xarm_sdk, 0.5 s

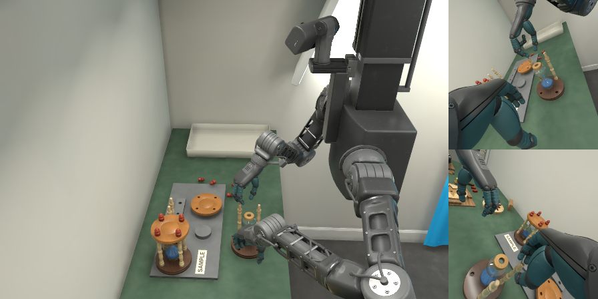R 367 -9 202, 1 3 -100, 85 52 2, 24, tips 14 27 124, 24 66 125, 6 66 125, -10 40 65. L 347 218 176, 0 -1 -100, -57 82 -1, 66, tips 15 -7 124, 21 -87 126, 4 -88 125, -12 -88 122. Base. Camera 373 1136 1184, 5 -83 -56, -100 -5 -1
right.set_servo_cartesian([366.5, -9.3, 202.1, 178.7, -1.5, 121.5])
right.set_gripper_position(212)
right.move_thumb(14.5, 27.4, 123.8)
right.move_index(24.1, 66.2, 125.3)
right.move_middle(6.1, 66.4, 125.2)
right.move_ring(-9.8, 40.5, 65.4)
left.set_servo_cartesian([347.0, 218.3, 176.1, -179.4, -0.3, -145.1])
left.set_gripper_position(583)
left.move_thumb(15.1, -6.6, 124.3)
left.move_index(20.7, -87.1, 125.6)
left.move_middle(4.3, -87.6, 124.9)
left.move_ring(-12.4, -87.8, 121.7)
base.move(0.0, 0.0, 0.0)

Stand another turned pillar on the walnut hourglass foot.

right.set_servo_cartesian([521.1, -16.1, 212.2, 179.0, -0.7, 116.5])
right.set_gripper_position(213)
right.move_thumb(14.6, 27.2, 123.9)
right.move_index(24.1, 66.3, 125.3)
right.move_middle(6.0, 66.5, 125.2)
right.move_ring(-9.8, 40.8, 65.9)
left.set_servo_cartesian([347.2, 218.2, 176.2, -179.3, -0.4, -145.0])
left.set_gripper_position(588)
left.move_thumb(15.0, -5.9, 123.9)
left.move_index(21.5, -87.1, 125.5)
left.move_middle(4.3, -87.8, 124.9)
left.move_ring(-12.4, -87.6, 121.7)
